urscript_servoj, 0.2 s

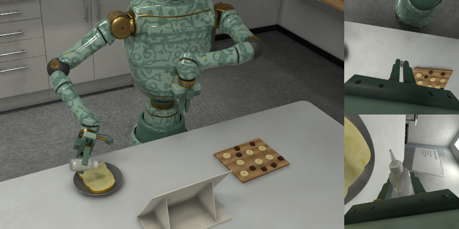R joints 15 63 -36 95 130 46 -12, 557 -507 121, 92 -32 -22, 31 25 92, 44. L joints 95 3 -95 95 119 -102 126, 403 -60 190, -1 -1 -100, -5 100 -1, 10. Torso joints 313. Base. Camera 1805 -694 1176, -77 32 -55, 35 94 6
servoj([0.2613, 1.1033, -0.6205, 1.6588, 2.2665, 0.8069, -0.2166]) # right
rq_move(153) # right
servoj([1.6646, 0.0537, -1.6560, 1.6501, 2.0790, -1.7840, 2.2041]) # left
rq_move(232) # left
set_torso([0.313])
set_base([0.000, 0.000, 0.0000])

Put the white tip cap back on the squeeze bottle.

servoj([0.2095, 1.0666, -0.5275, 1.6633, 2.3056, 0.7707, 0.0620]) # right
rq_move(156) # right
rq_move(234) # left
set_base([0.000, 0.000, 0.0001])
